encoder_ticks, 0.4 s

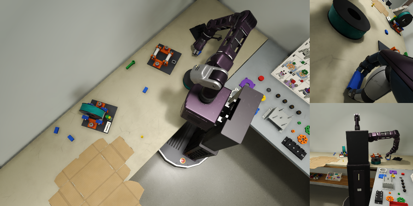R joints 29 102 -83 93 154 -50 -128, 220 -441 30, 0 0 -100, 26 97 0, 34, tips 13 15 104, 20 61 105, 5 61 105, -8 33 50, -18 33 45. Torso joints 692. Base. Camera 84 349 1305, 16 -25 -96, -86 -51 -1
2375,3204,1106,3110,3805,1484,589,34,13,15,104,20,61,105,5,61,105,-8,33,50,-18,33,45,692,0,0,2048

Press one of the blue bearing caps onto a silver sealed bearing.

2373,3235,1191,3198,3786,1581,808,19,15,39,98,19,49,102,5,51,102,-8,34,48,-18,34,44,692,0,0,2048
